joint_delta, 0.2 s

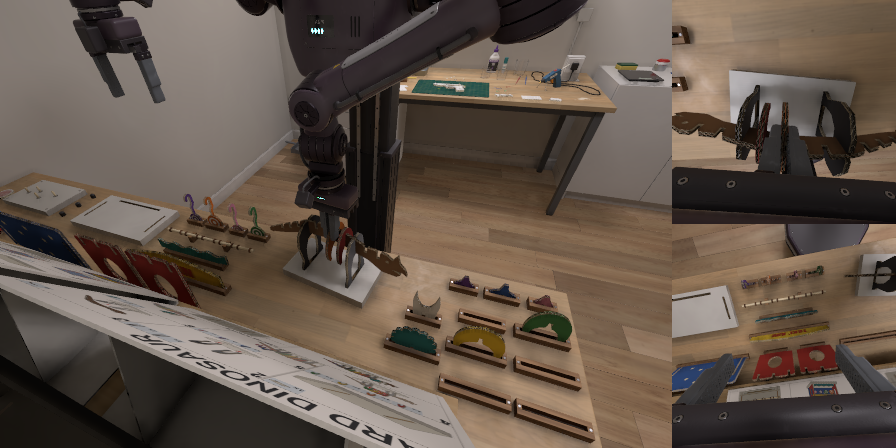R joints -17 133 24 119 -68 35 142, 412 -304 424, 0 0 -100, 0 100 0, 110. L joints 91 24 -120 111 -62 -9 -9, 364 79 152, 0 0 -100, -6 -100 0, 6. Torso joints 855. Base. Camera 798 323 586, -68 -36 -64, -43 90 -5

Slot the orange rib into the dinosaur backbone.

R500500500499500500500500 L500502499503503495499515 B500500500
